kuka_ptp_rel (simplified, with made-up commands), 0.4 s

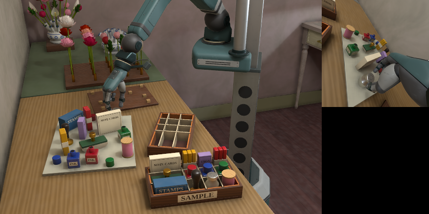R joints -63 44 89 10 0, 347 596 77, 0 0 -100, 45 89 0, 22, tips 14 21 124, 15 73 125, 6 44 74. Torso joints 618. Base. Camera -133 1672 637, 25 -86 -44, -96 -26 -2

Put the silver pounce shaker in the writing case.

PTP_REL {A1 -0.04, A2 0.99, A3 -0.10, A4 -0.88, A5 0.03}
GRIP(22.2)
